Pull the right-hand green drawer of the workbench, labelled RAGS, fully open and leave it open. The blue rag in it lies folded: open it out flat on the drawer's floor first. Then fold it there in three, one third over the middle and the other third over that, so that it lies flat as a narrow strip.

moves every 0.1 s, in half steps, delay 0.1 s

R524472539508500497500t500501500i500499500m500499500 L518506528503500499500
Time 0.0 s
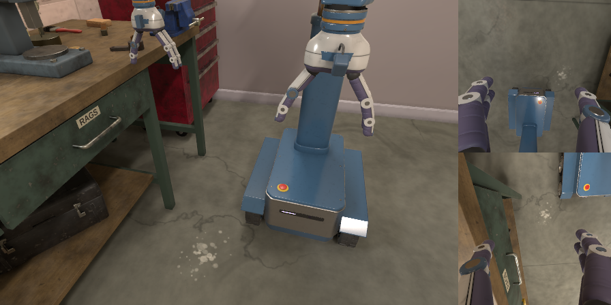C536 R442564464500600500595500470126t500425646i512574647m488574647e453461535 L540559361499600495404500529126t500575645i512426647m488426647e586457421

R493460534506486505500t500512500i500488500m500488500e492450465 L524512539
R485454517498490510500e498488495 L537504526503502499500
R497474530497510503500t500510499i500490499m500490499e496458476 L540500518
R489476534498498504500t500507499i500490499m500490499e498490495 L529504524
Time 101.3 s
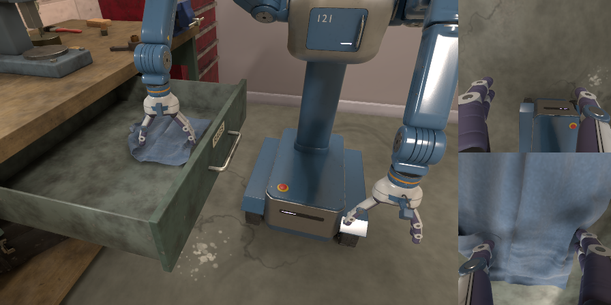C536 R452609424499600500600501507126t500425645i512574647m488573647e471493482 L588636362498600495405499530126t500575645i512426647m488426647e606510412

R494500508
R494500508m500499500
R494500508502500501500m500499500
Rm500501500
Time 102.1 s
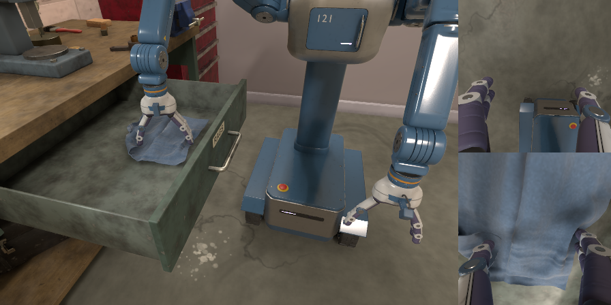C536 R450609424500600500600500507126t500425645i512573647m488574647e471493483 L588636362498600495405499530126t500575645i512426647m488426647e606510412

R494500508500502500500
hold
R497498507
R497498507
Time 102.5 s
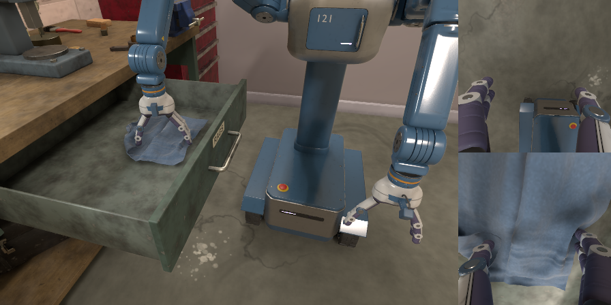C536 R449609425500600500600500506126t500425645i512572647m488574647e470494483 L588636362498600495405499530126t500575645i512426647m488426647e606510412

Ri500500501
Ri500501500
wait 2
R501484507
R501470507
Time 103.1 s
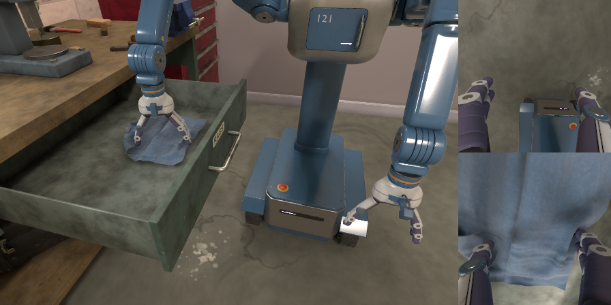C536 R448609425500600500600500506126t500425645i512573647m488574647e470494483 L588636362498600495405499530126t500575645i512426647m488426647e606510412

R498462508
R500464509i500501500
R501478507500500500500
R501490507
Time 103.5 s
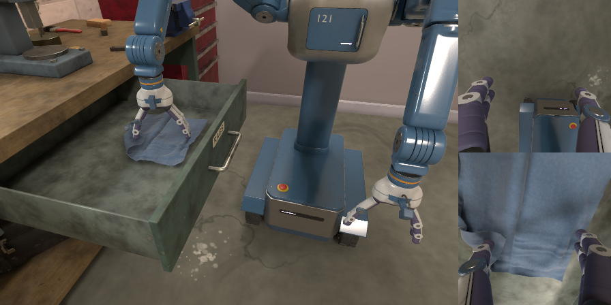C536 R448603425500600500600500506126t500425645i512574647m488574647e470491487 L588636362498600495405499530126t500575645i512426647m488426647e606510412

hold
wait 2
R498498508t500512500i500488500m500488500
R497498507500498500500
R496498509500496500500t500511499i500490499m500490499
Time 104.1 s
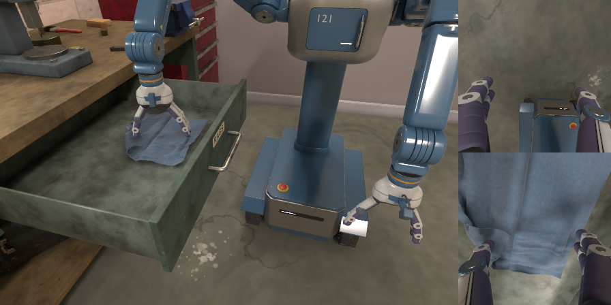C536 R448603425500600500600500507118t500432646i512567648m488567648e470491487 L588636362498600495405499530126t500575645i512426647m488426647e606510412

Rt500507499i500490499m500491499
R498496510501498503500t500506500i500489500m500489500
R498496508501498503500t500506500i500488500m500489500
R498498508500496500500t500506500i500488500m500488500
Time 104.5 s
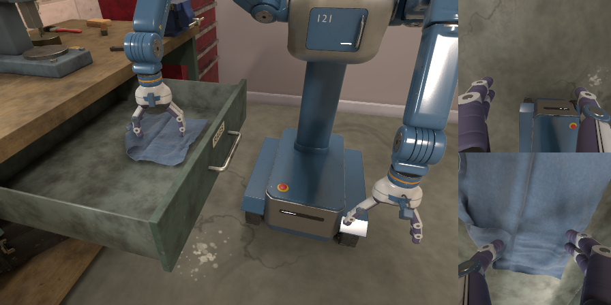C536 R448603425499600500600501509095t500442645i512554647m488554647e470491487 L588636362498600495405499530126t500575645i512426647m488426647e606510412

R498498510t500507500i500488500m500489500
R498498510500498500500t500508500i500488500m500488500
R498496510499498502500t500509500i500488500m500488500
R498498508499496502500t500509500i500488500m500488500
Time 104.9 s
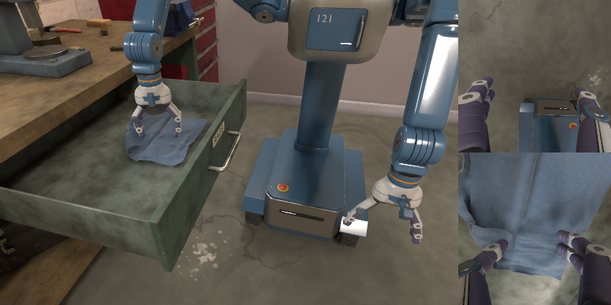C536 R447603425499600500599501511075t500449645i512541647m488542647e469491488 L588636362498600495405499530126t500575645i512426647m488426647e606510412

R496498509t500509500i500488500m500488500
R496498509502496501500t500509500i500488500m500488500
R496496509502496501500t500512500i500488500m500487500
R498496510t500512500i500489500m500489500
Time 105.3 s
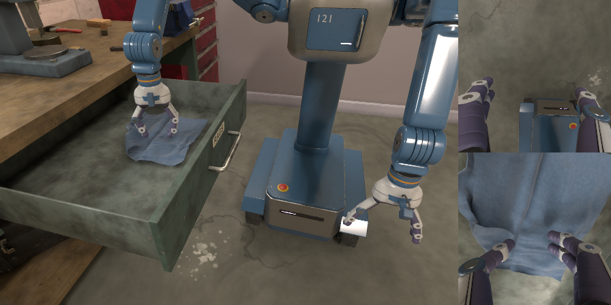C536 R446603425499600500599501514049t500460645i512527647m488527647e469492488 L588636362498600495405499530126t500575645i512426647m488426647e606510412

R498498510499496502500t500512500i500495500m500494500
R498498510499496502500t500512500i500496500m500496500
R496498509500496500500t500509500i500499500m500499500
R496498509500496500500t500507498i500492498m500492498
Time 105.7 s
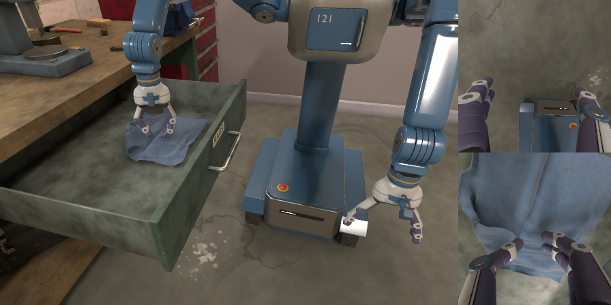C536 R446603426498600499598502517025t500475646i512518647m488517647e469492489 L588636362498600495405499530126t500575645i512426647m488426647e606510412

R496498509500496500500t500504500i500499500m500499500
R498496510501496503500t500507498i500495498m500495498
R498496510501496503500t500514495i500490496m500491496
Rt500500501i500502501m500503501
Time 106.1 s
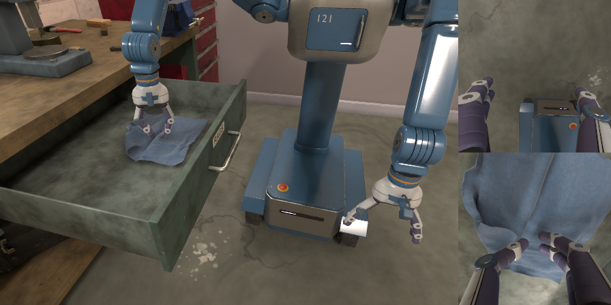C536 R445603426498600500598502520013t500483645i512514646m488513646e468492489 L588636362498600495405499530126t500575645i512426647m488426647e606510412

R498498510500498500500
R498498510500498500500m500507502
R498498510500496500500
hold
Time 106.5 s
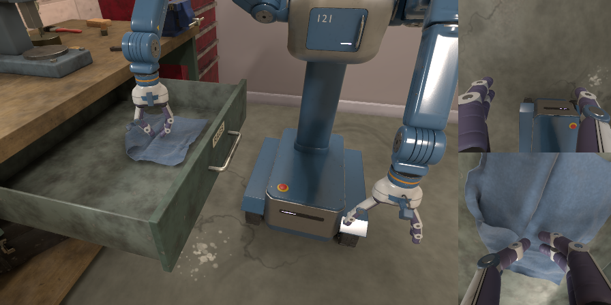C536 R444603426497600499597503523013t500484645i512514647m488515647e468492489 L588636362498600495405499530126t500575645i512426647m488426647e606510412

R498496508500498500500i500501500
R498496508
R498498510500498500500
R498498510
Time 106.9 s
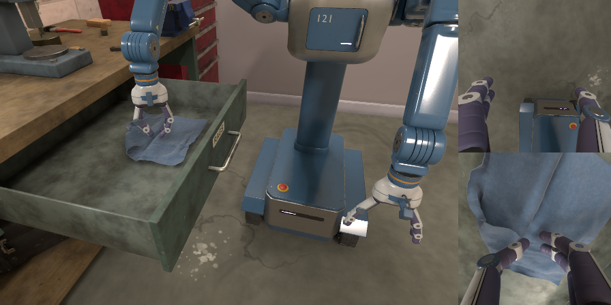C536 R444603426498600499597503525015t500483646i512516647m488516646e468492490 L588636362498600495405499530126t500575645i512426647m488426647e606510412

R498498510501498503500
R498496508501498503500
R498498508500498500500
R498510508500498500500
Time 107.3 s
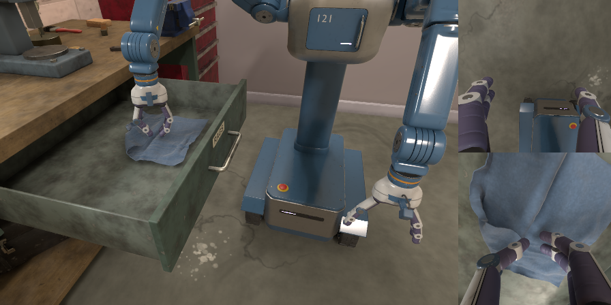C536 R443603427497600499596503527015t500483646i512516647m488516646e468493490 L588636362498600495405499530126t500575645i512426647m488426647e606510412

R500522509
R500528509
R500526509
R501516507
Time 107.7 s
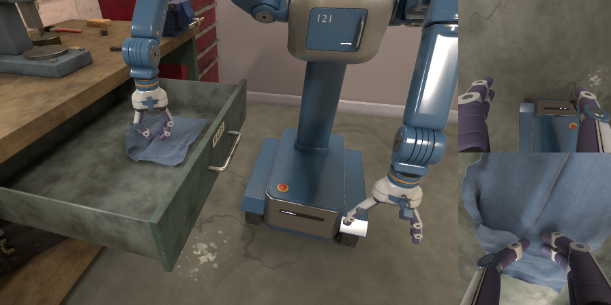C536 R443607427497600499596503527015t500483646i512516647m488516646e467494488 L588636362498600495405499530126t500575645i512426647m488426647e606510412

R503504508
hold
hold
R498500508t500494500i500508501m500507501
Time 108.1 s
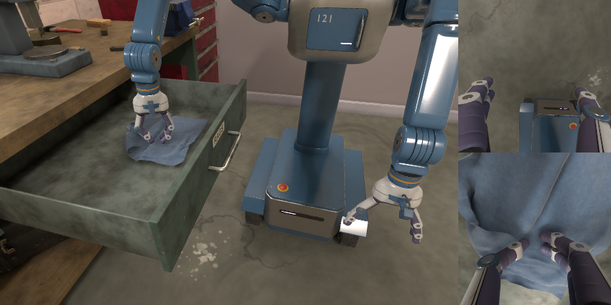C536 R443609427497600499596503527015t500483646i512515646m488516646e467495487 L588636362498600495405499530126t500575645i512426647m488426647e606510412

R495500506t500482500i500522500m500521500
R494500508t500471500i500538499m500537499
R494500508t500465500i500551495m500550496
R494502508t500462499i500559489m500558490
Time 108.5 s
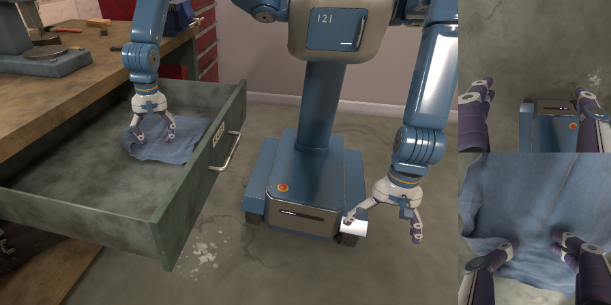C536 R442609427497600499596503527076t500455646i512549646m488549646e467496487 L588636362498600495405499530126t500575645i512426647m488426647e606510412

R495502506t500471499i500552484m500551485
R495498506500500500500t500484499i500516498m500525492
R495494506t500492499i500490507m500494505
R495496506i500482511m500481511
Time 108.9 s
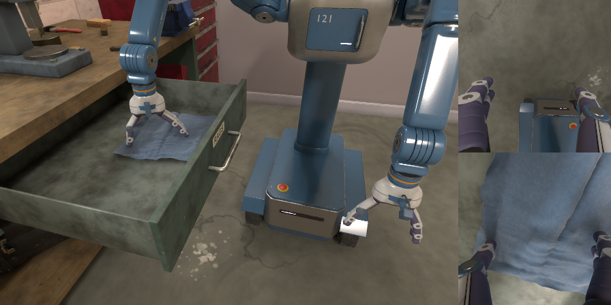C536 R441610426497600499596503528126t500427646i512591638m488594635e467496486 L588636362498600495405499530126t500575645i512426647m488426647e606510412

R493496506i500487507m500483509
R493496506501502498500
R493498506i500494502
R493498506m500498501
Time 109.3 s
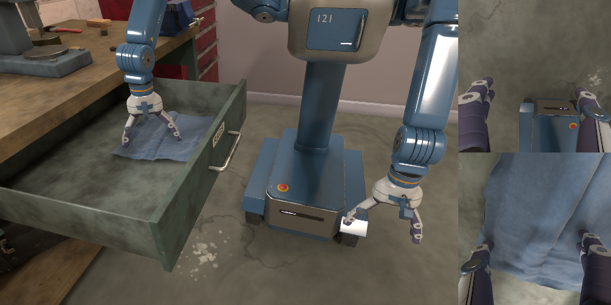C536 R439609426499600500596502527126t500424645i512576646m488576646e467497486 L588636362498600495405499530126t500575645i512426647m488426647e606510412

R493498506i500496501
R495498506i500497501
R495498506
R495498506
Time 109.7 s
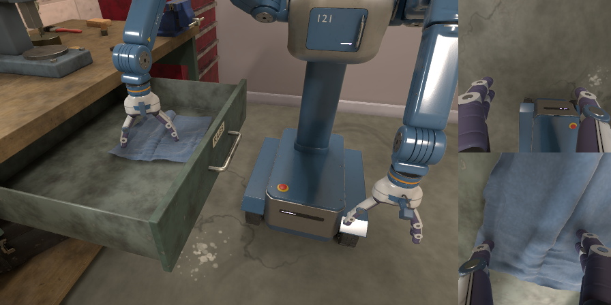C536 R438609426499600500596502527126t500425645i512574646m488575646e467497485 L588636362498600495405499530126t500575645i512426647m488426647e606510412

R493498506i500498501
R493498506m500499500
R493498506
R496498505500500500500
